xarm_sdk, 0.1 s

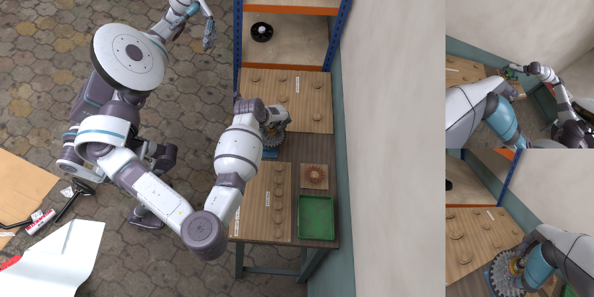R 640 31 952, -1 1 -100, 84 54 0, 37, tips 19 27 153, 34 84 154, 9 85 154. L 296 268 1151, -40 -86 -32, -92 35 20, 119, tips 21 14 152, 30 -130 154, 6 -130 154. Base. Camera 604 -826 2341, -9 47 -88, 99 14 -2
right.set_servo_cartesian([640.2, 31.3, 951.8, -179.8, -1.1, 122.5])
right.set_gripper_position(261)
right.move_thumb(19.3, 27.1, 153.3)
right.move_index(33.7, 83.6, 154.1)
right.move_middle(8.9, 84.6, 154.2)
left.set_servo_cartesian([296.0, 268.1, 1151.2, 148.3, -68.2, -81.2])
left.set_gripper_position(850)
left.move_thumb(21.4, 13.6, 151.9)
left.move_index(29.9, -129.7, 153.6)
left.move_middle(5.8, -130.2, 154.5)
base.move(0.0, 0.0, 0.0)

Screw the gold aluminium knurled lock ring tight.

right.set_servo_cartesian([640.3, 33.3, 951.0, -179.7, -0.5, 98.4])
right.set_gripper_position(154)
right.move_thumb(24.1, 40.1, 151.2)
right.move_index(32.9, 79.6, 153.8)
right.move_middle(8.5, 79.9, 152.9)
left.set_servo_cartesian([295.9, 269.1, 1150.7, 148.2, -68.2, -81.2])
left.move_thumb(21.3, 13.5, 151.9)
left.move_index(30.0, -129.6, 153.6)
left.move_middle(5.8, -130.1, 154.5)
